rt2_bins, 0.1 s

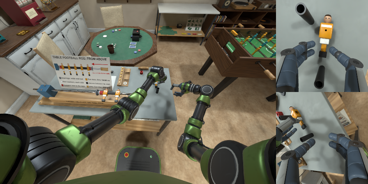R 599 -263 874, 33 43 -84, -44 -72 -54, 33, tips 0 -25 145, 12 24 147, -12 24 147. L 715 -132 833, 33 16 -93, 10 -99 -13, 34, tips 0 26 145, 12 -24 147, -12 -25 147. Base. Camera 106 3 1543, 57 4 -82, 6 -100 0

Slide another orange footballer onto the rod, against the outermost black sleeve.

0 128 128 128 128 128 128 190 128 128 128 128 128 128 128 128 128 128 128 124 128 128 128 187 128 128 128 128 128 128 128 128 128 128 128 128
